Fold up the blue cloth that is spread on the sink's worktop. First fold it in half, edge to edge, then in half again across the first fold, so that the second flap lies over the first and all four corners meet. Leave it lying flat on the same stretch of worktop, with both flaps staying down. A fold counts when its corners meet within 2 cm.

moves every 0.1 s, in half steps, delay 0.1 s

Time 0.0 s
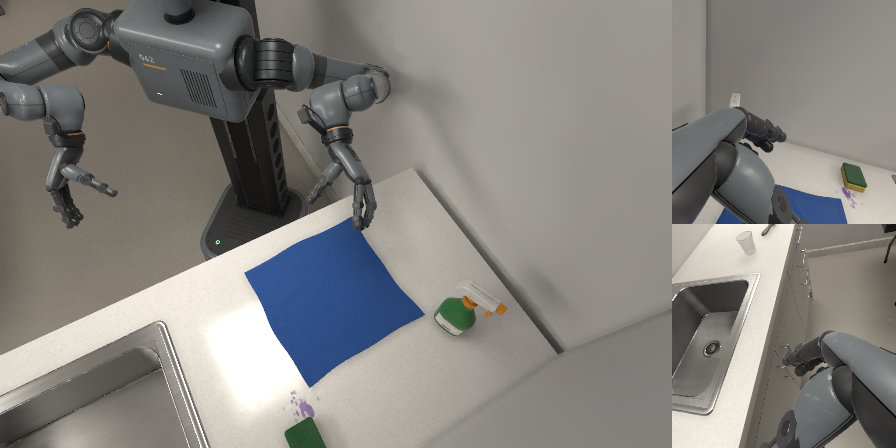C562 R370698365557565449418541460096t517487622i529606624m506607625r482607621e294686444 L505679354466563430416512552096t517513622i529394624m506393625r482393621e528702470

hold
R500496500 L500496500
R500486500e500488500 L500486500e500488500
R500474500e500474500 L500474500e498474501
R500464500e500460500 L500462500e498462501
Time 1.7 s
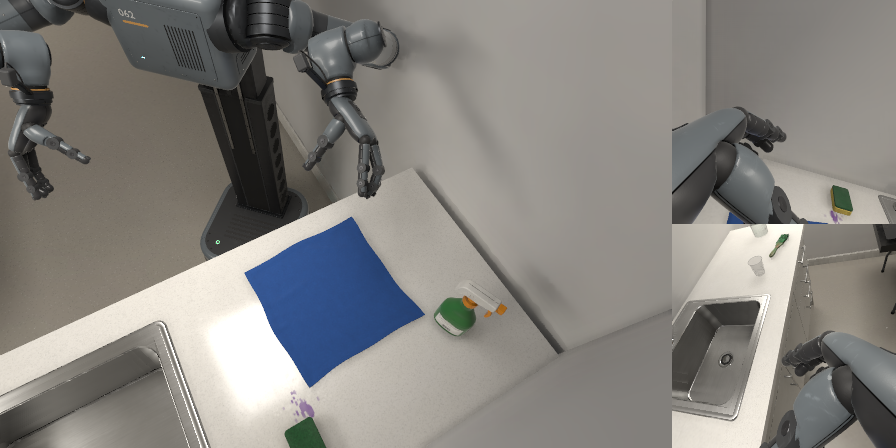C562 R370667364557565449418541460096t517487622i529606624m506607625r482607621e294657444 L505648354466563430416512552096t517513622i529394623m506393625r482393621e529673469

R501460502e500460500 L500460500e500460500
R500464500e499462503 L500464500e498462504
R500474500e500466504 L500474500e492466510
R500486500e500480504 L500486500e495480508
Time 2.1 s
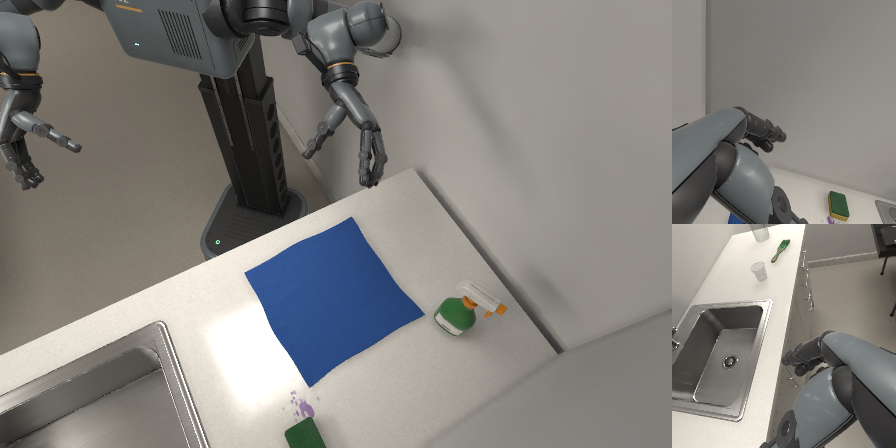C562 R370659364557565449418541460096t517487622i529606624m506607625r482607621e294648444 L505640354466563430416512552096t517513622i529394623m506393625r482393621e529664469

hold
hold
hold
L500498500
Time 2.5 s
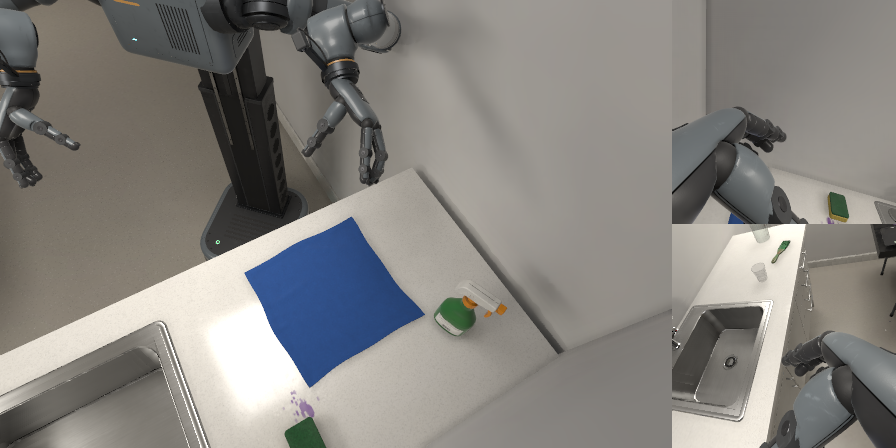C562 R370658365557565449418541460096t517487622i529606624m506607625r482607621e294646444 L505640354466563430416512552096t517513622i529394623m506393625r482393621e528662470

hold
L498498501499500503500
L492496495496502509500
L487492487492504521500e499508494
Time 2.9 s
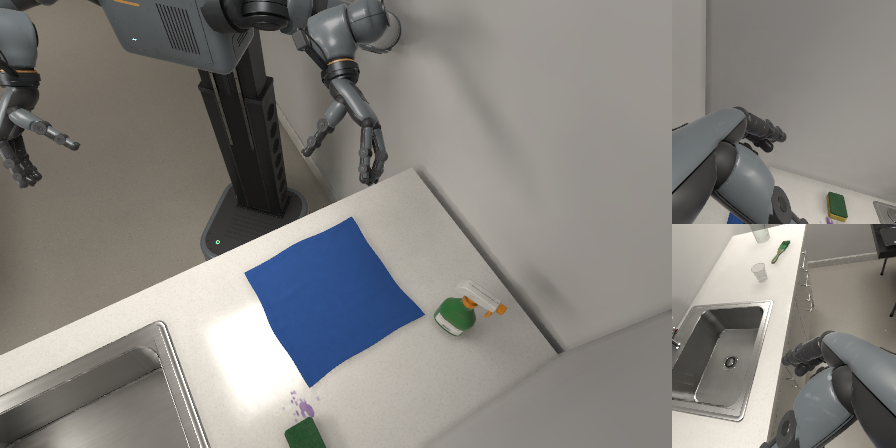C562 R370658365557565449418541460096t517487622i529606624m506607625r482607621e294646444 L505639354464562430415510552096t517513622i529394623m506393625r482393621e528662470

L481486479487504538500e497512490
L474478471483506557500e494520485
R500500500 L471468466478508573500e491528480
L473458462476508589500e487532475
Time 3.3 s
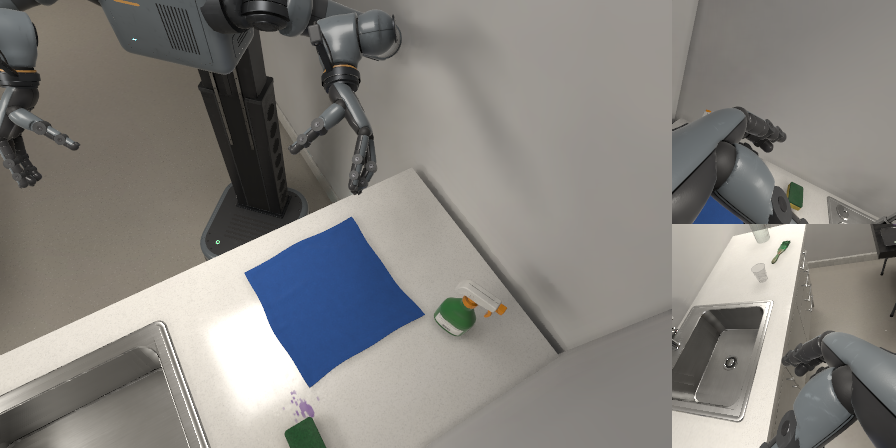C562 R370658364557565449418541460096t517487622i529606624m506607625r482607621e294646444 L499635349445539427418488556096t517513622i529394623m506393625r482393621e528665468

L481446460476508605500e484536470
L493438457476508621500e481540465
L513436455478510636500e478542459
L539442452483510647500e475544454
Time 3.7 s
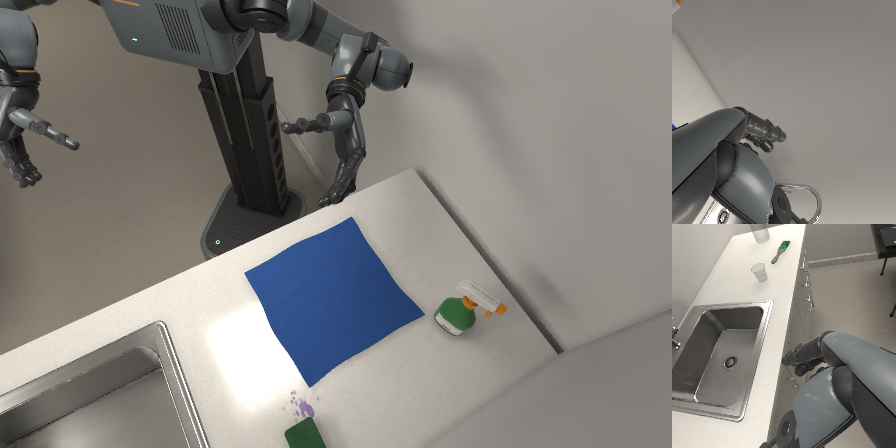C562 R370658365557565449418541460096t517487622i529606624m506607625r482607621e294646444 L496620340435473429452443566096t517513622i529394623m506393625r482393621e525672461

L565458445486512657500e470544450
L585484436489512667500e466544446
L598520426493514674500e464540443
L599562416497514676500
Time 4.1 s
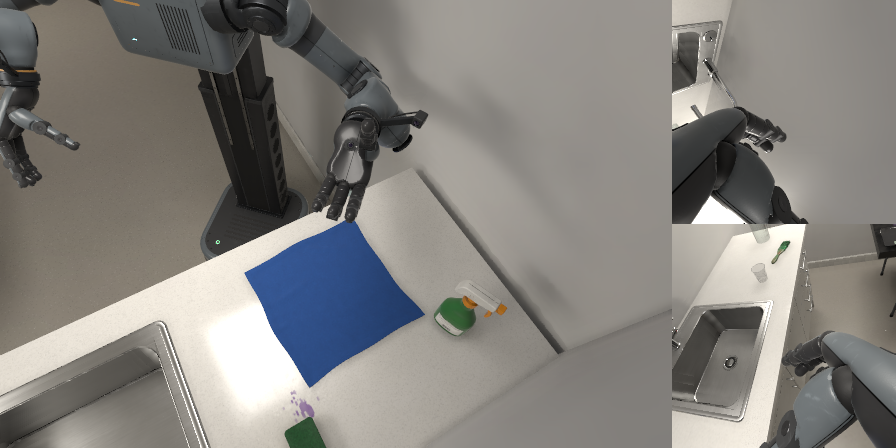C562 R370658365557565449418541460096t517487622i529606624m506607625r482607621e294646444 L513612327500421438537442573096t517513622i529394623m506393625r482393621e519681450

L588604406502512676500
L566640400504508672500
L536670400508504667500e463520441
L500690405510498659500e465514441
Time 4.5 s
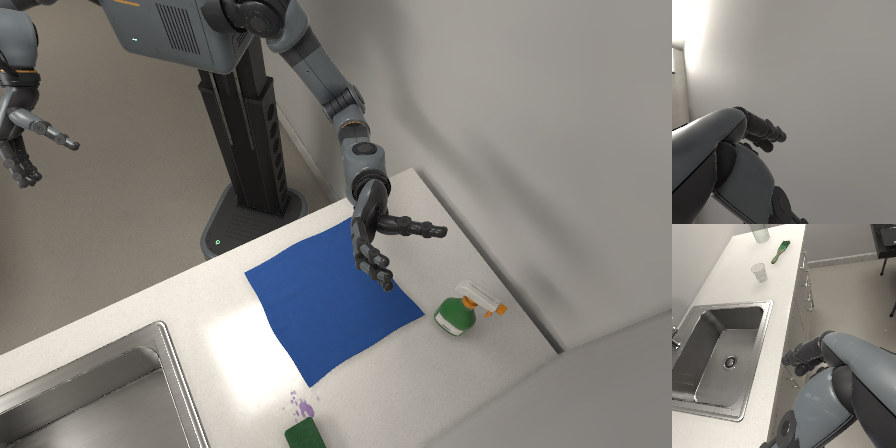C562 R370658365557565449418541460096t517487622i529606624m506607625r482607621e294646444 L532638307571475435570523568096t517513622i529394623m506393625r482393621e509689436

L467696417515492647500e465510444
L440692431518486633500e463506445
L420682447522480619500e463502450
L407664464524476604500e465500453
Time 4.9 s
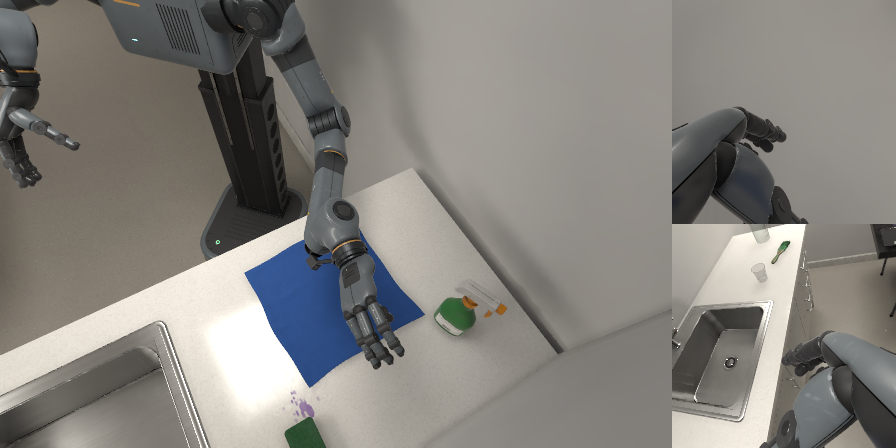C562 R370658364557565449418541460096t517487622i529606624m506607625r482607621e294646444 L524682290558557442514564576096t517513622i529394623m506393625r482393621e501692424

L404644480524476588500e468500458
L409620491524476572500e471500463
L418596500525476557500e474498469
L431574506521480543500e479496476
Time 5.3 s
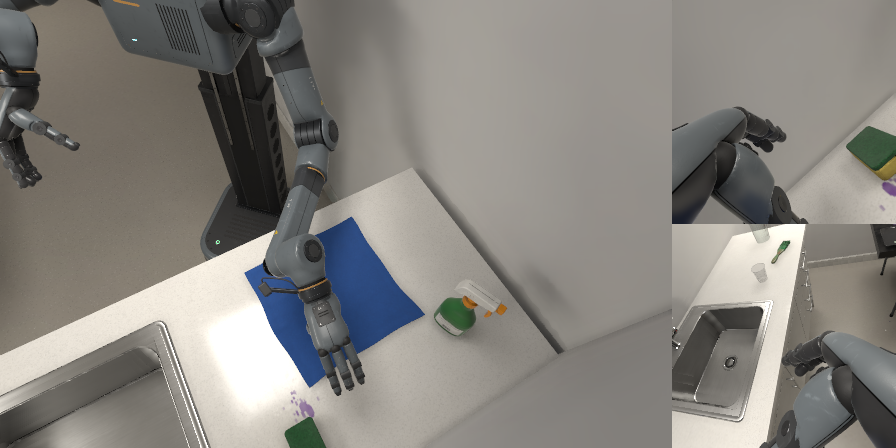C562 R370658364557565449418541460096t517487622i529606624m506607625r482607621e294646444 L502713287520591463464542583096t517513622i529394623m506393625r482393621e493692415

L449552507516484530500e484496481
L466534506511490519500e490498487
L483516503506494510500e494498494
L494504501
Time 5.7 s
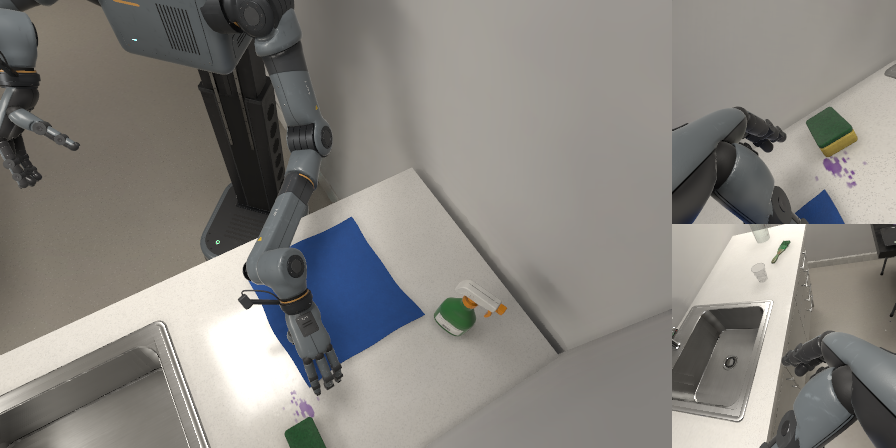C562 R370658364557565449418541460096t517487622i529606624m506607625r482607621e294646444 L492723288504596474448524582096t517513622i529394623m506393625r482393621e490691411

hold
hold
hold
L502506499505500501500t500496501i500504501m500504500r500504500
L502514496513500502500t500491502i499509501m500510500r501510500
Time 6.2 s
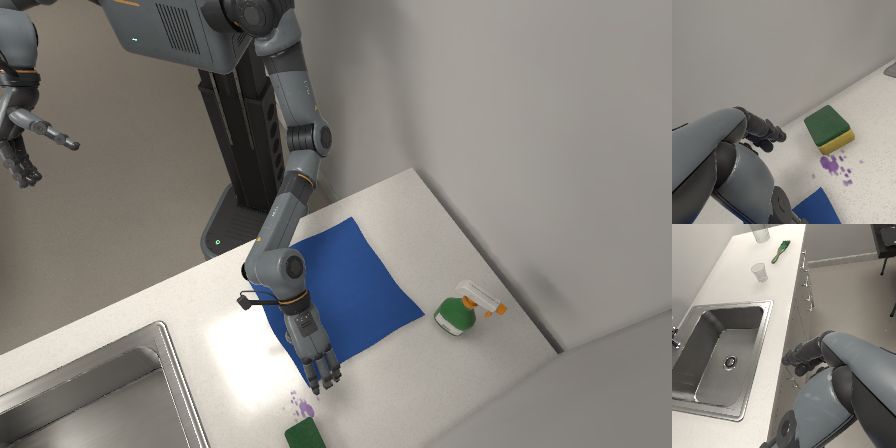C562 R370658365557565449418541460096t517487622i529606624m506607625r482607621e294646444 L492724288504597474447524582096t517513622i529394623m506393625r482393621e489691410

L504522495515498502500t500490501i499511501m500512500r501512500
L504524495517498501500t500488501i499512500m500512500r501512500
L502524496515498502500t500488500i499512500m500512500r501512500
L501524497515500502500t500489500i499512500m500512500r501512500
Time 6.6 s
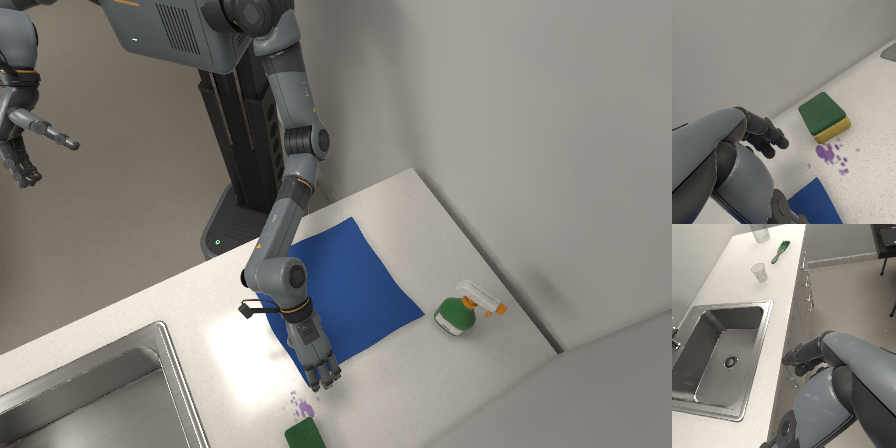C562 R370658364557565449418541460096t517487622i529606624m506607625r482607621e294646444 L492728288502599485446514583079t517502624i528406625m506405625r483406621e488689406

L502526499513500502500t500490500i500505500m500506500r500505500
L502524499510498501500t500496500i500505500m500505500r500505500
L502526499510498501500t500497500m500503500
L501526497508500502500t500498500m500502500
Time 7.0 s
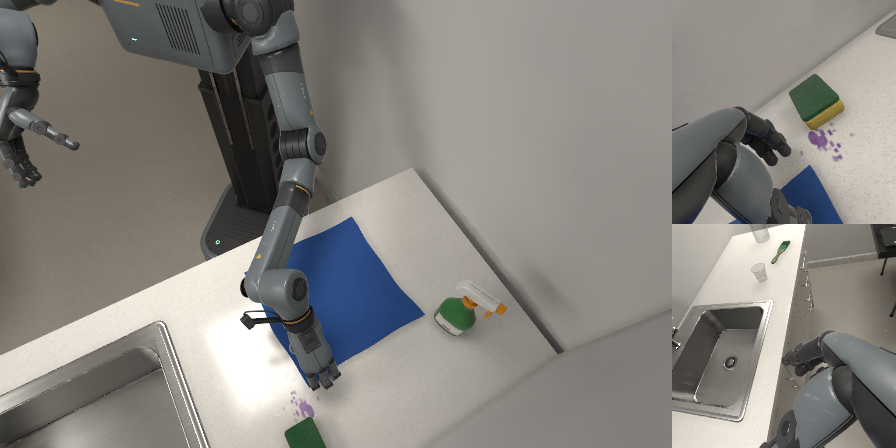C562 R370658365557565449418541460096t517487622i529606624m506607625r482607621e294646444 L493733288501600494445505584057t517490624i527417625m506416625r484416621e486687402

L502526499505500501500t500486498i499508499m500504499
L502524499504500500500t500499500i500501500m500501500r500501500
L500520500i500499500
L500516500
